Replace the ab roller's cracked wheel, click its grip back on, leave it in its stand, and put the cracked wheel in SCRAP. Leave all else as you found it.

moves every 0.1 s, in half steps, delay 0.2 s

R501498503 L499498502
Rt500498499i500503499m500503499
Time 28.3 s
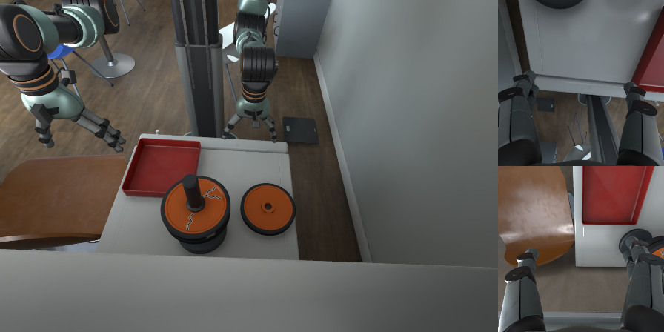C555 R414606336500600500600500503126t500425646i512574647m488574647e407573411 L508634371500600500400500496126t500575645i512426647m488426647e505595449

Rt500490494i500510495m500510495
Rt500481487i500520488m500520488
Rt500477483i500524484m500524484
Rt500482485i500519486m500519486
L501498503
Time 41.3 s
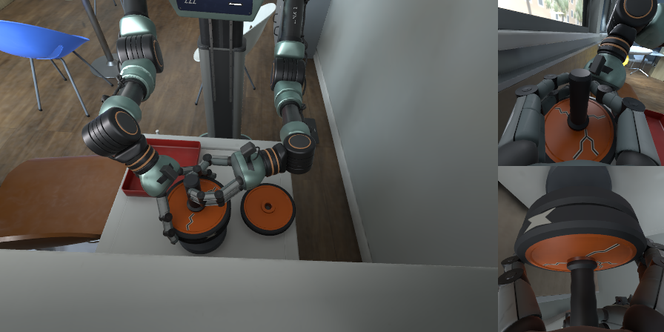C555 R474631311555581479535500594126t500412638i512587639m488586639e433593403 L477607312406507467467500594025t500520644i512478646m488477646e535608411

Rm500490505
Rt500513507i500490505m500489505
R499502502t500514507i500489505m500488505 L501492503
R499506502t500515508i500488506m500487506 L501484503
R499510502t500516508 L499472502
R500512504t500517507i500487506m500485506 L498460503
R499514506 L498456503
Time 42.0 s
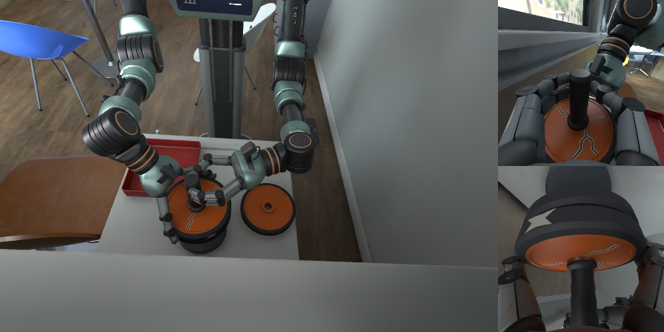C555 R474631311555581479535500594126t500413638i512586639m488586639e433593402 L477607311406508467467500594025t500520644i512478646m488477646e535608411

Rt500518508i500485507m500484507 L501468503
Rt500520509m500483508 L500468500
L500474500
Rt500522509i500484507m500482507 L500482500
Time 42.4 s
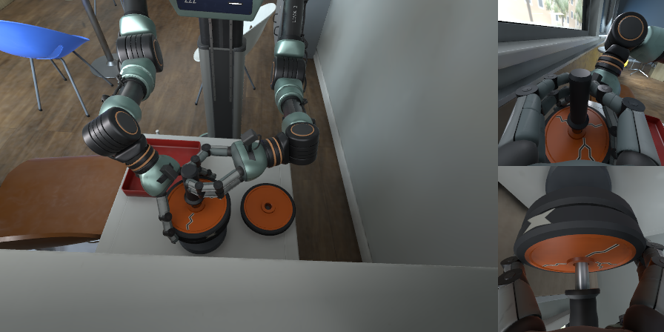C555 R474631312555581479535500594126t500413638i512585639m488585639e433593402 L477598312406507467467500594025t500520644i512478646m488477646e535607410

Rt500522510m500481508
Rt500523510i500483508m500480508
L500498500
Rt500525510i500482508m500479508
R501514503 L499490502
Rt500527511i500481508m500478509 L499474502
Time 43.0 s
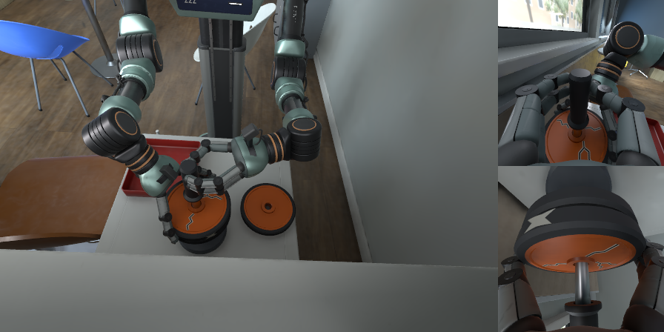C555 R474631311555581479535500594126t500413638i512585640m488585639e433593402 L477595312406507467467500594025t500520644i512478646m488477646e535606409

R501504503t500528511i500480508m500477509 L499448502
R501486503 L500420500
R501458503t500530511i500479508m500475509 L513410505
R501424503 L535414515
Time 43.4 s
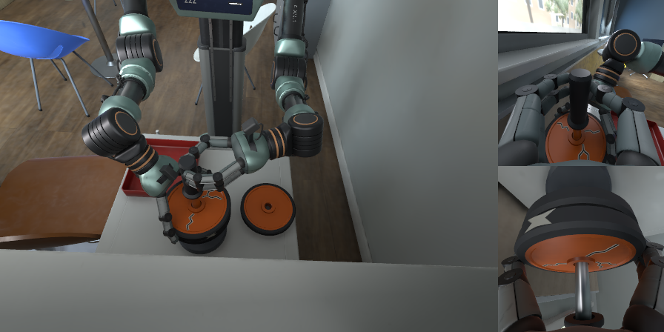C555 R474631311555581479535500594126t500413638i512584640m488585640e433593402 L477591312406507467467500594025t500520644i512478646m488477646e535605408

R502402505t500532511i500478508m500474509 L564442529
R502396505t500533511i500478509m500473510 L588474539
R502400504 L602500539
R502402501t500534511i500476509m500471510 L603508538
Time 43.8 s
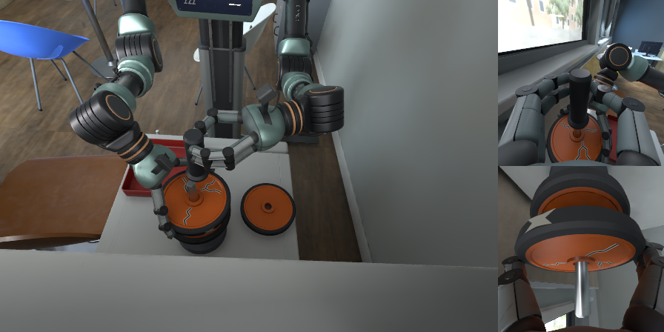C555 R474620311555581479536500593126t500414638i512583640m488585640e433591401 L484575314406507467467500594025t500520644i512478646m488477646e539603406

R495402504500502500500t500534511i500474510m500469511 L591508533
R486398513500508500500t500535511i500473510m500468511 L574506528
R464418530500514500500 L552502522
R435452553500516500500t500537511i500472510m500467511 L534500517
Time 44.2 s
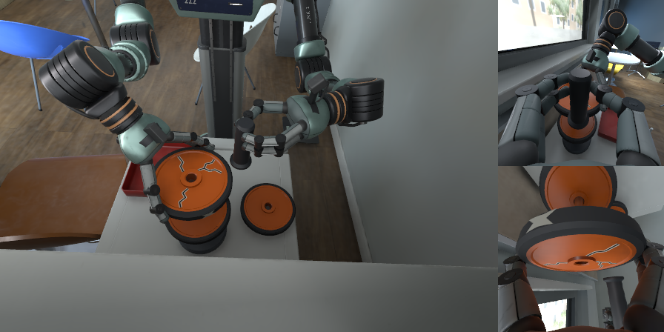C555 R474600311555581479536500593126t500415639i512584640m488586639e434583397 L504576321406507467467500594025t500520644i512478646m488477646e556607412

R422500568501514498500t500538511i500471510m500466511 L515500511t500470485m500530487
R424536574501512498500 L503498506
R435564574501512498500
R449578570500514500500
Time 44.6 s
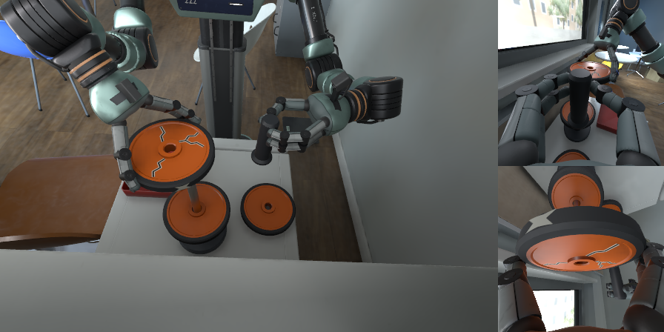C555 R464589320552581473545500589126t500415639i512584640m488586640e430589400 L513577324406507467467500594025t500520644i512478646m488477646e563607415

R462588568502516501500
R468592565502516501500m500465511
R473592560500516500500
R473596560500514500500
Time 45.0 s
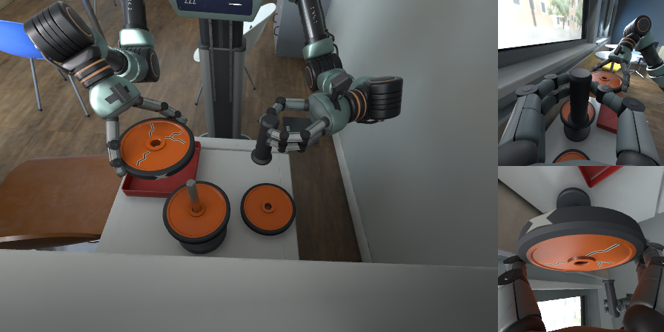C555 R453604334549581468554500584126t500415639i512584640m488586640e425609413 L513577324406507467467500595025t500520644i512478646m488478646e563607415

R473594560500514500500
R474592559502514501500
R474592559502514501500
R475590557500512500500
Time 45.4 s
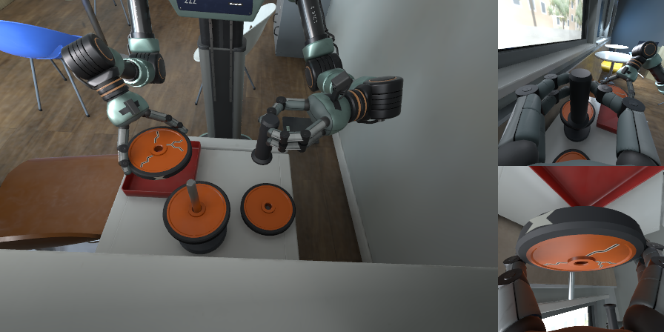C555 R448624346546581463563500578126t500415639i512584640m488585640e423623433 L513577324406507467467500595025t500520644i512478646m488478646e563607415

R476580551500510500500
R480568544500510500500
R486550533500508500500
R492530523
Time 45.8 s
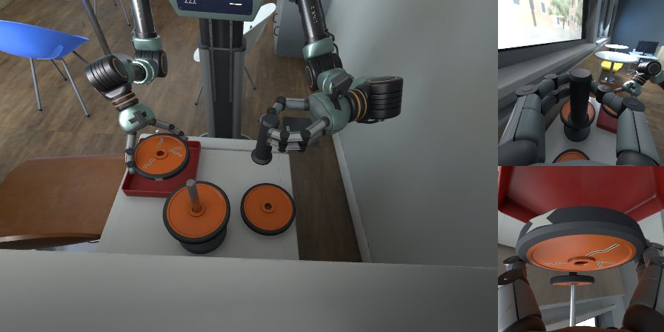C555 R443643357542581459570500572126t500415639i512584640m488585640e419630452 L513577324406507467467500594025t500520644i512478646m488478646e563607415

R496514511500502500500
Rm500464511
hold
R499496502
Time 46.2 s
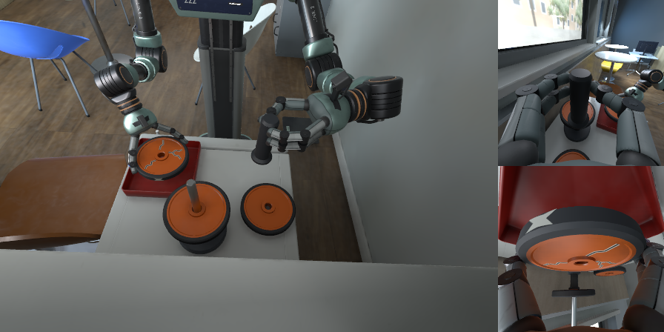C555 R440651362540581458573500569126t500415639i512584640m488585640e417631461 L513577324406507467467500594025t500520644i512478646m488478646e563607415

hold
R498504503
R499516502
R499532502498500499500
R499544502
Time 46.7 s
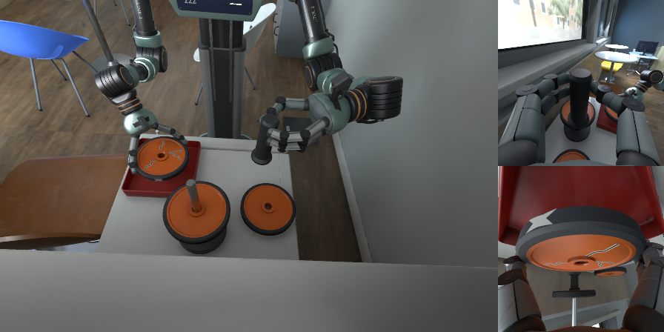C555 R440651362540581458573500569126t500415639i512584640m488585640e417631461 L513577324406507467467500594025t500520644i512478646m488478646e563607415

R498548503
R499538502
R499528502
R501520503
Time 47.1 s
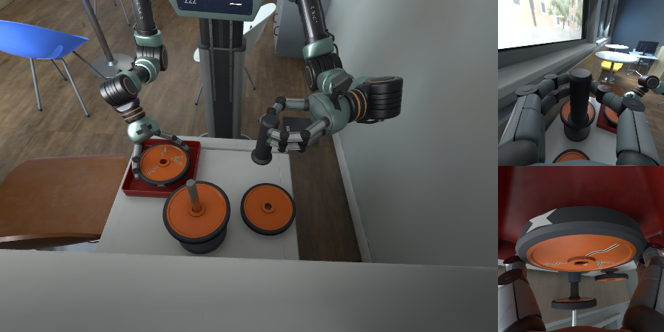C555 R440660361541581457573500569126t500415639i512584640m488585640e417632464 L513577324406507467467500594025t500520644i512478646m488478646e563607415

R500512504t500518507i500486506m500482507
Rt500501500i500500501m500500501
R499500502t500499499i500501499m500502499
Rt500499499i500502498m500503498
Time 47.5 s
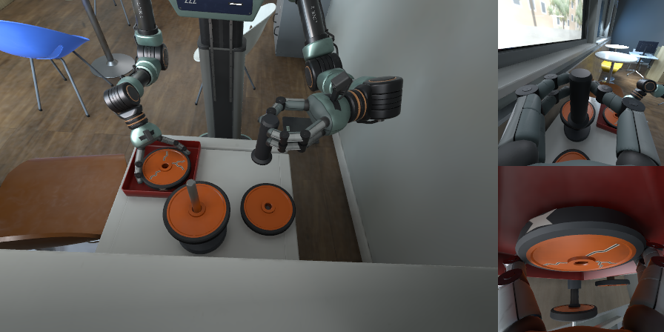C555 R440665361541581457573500569126t500414638i512584640m488585640e417632465 L513577324406507467467500594025t500520644i512478646m488478646e563607415

R499498502t500498498i500503497m500504496
Rt500492494i500509495m500507495
Rt500491493i500511494m500507495
Rt500494496i500506497
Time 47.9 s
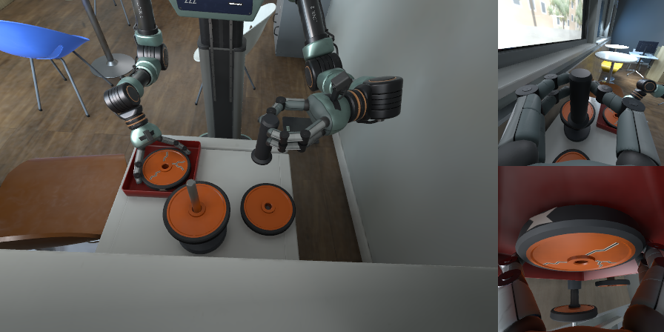C555 R440665361541581457573500569126t500411636i512587637m488588638e417632465 L513577324406507467467500594025t500520644i512478646m488478646e563607415

Ri500501499
hold
Rt500501500
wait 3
R499484502
R499468502
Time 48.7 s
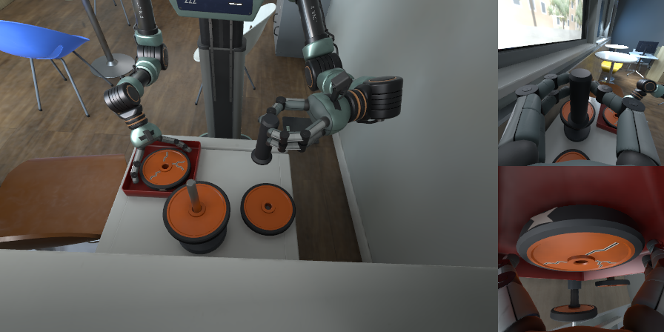C555 R440665362540581457573500569126t500404631i512595633m488595633e417632465 L513577324406507467467500594025t500520644i512478646m488478646e563607415

R499444502 Lt500470486m500530486
R499428502t500495496i500506496m500506496
R499414502t500494495i500508495m500507495
R499414502m500506496
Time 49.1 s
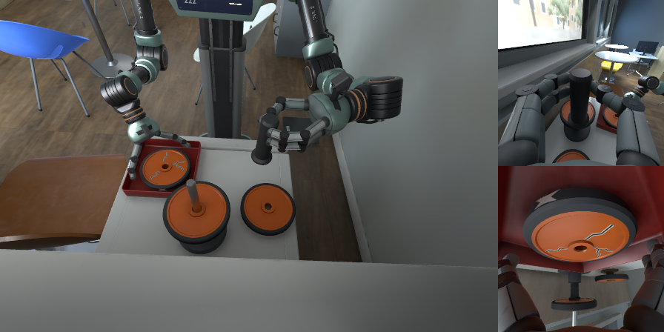C555 R440657362540581457573500569126t500404630i512595633m488595633e417632464 L513577324406507467467500594025t500520644i512478646m488478646e563607415

R501428503
R501442503
R499460502
R499474502
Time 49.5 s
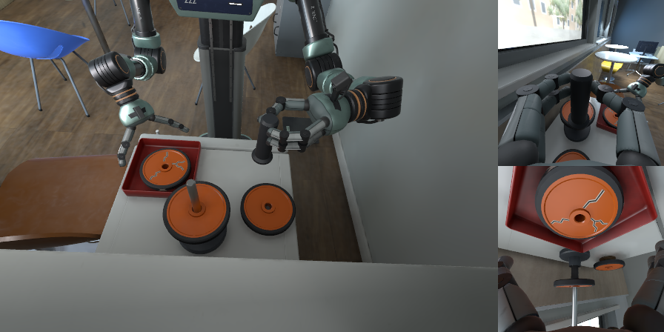C555 R440641362540581457573500569126t500399626i512603628m488601629e417631458 L513577324406507467467500594025t500521645i512479646m488479645e563607415

hold
hold
hold
R499498502
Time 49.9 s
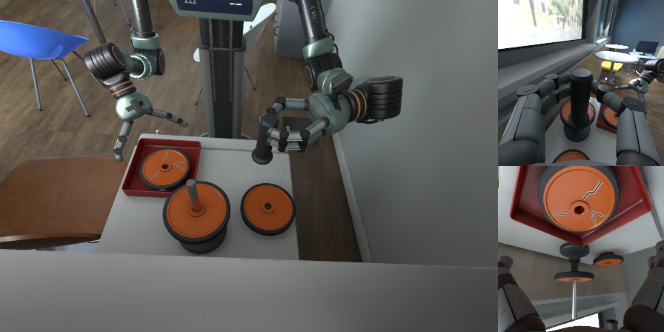C555 R440637362540581457573500569126t500399626i512603628m488601629e417630455 L513577324406507467467500594025t500521645i512479646m488479645e563607415

B500501501
B497509508
B492523522
B487538536
B483548547
B481552550
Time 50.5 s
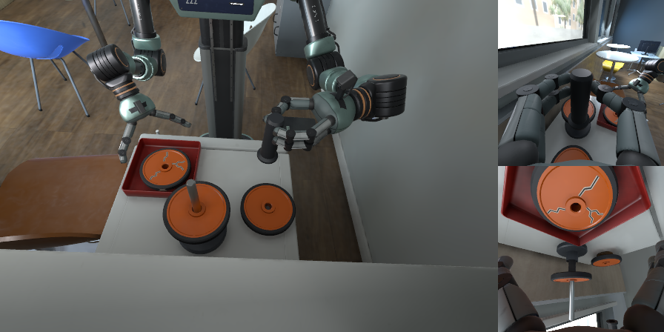C555 R445638361542581458571499571126t500398626i512603628m488601629e421630455 L518577325407508465465500594025t500521645i512479646m488479645e568607418

B481550548
B485542540
B490527526
B496511512
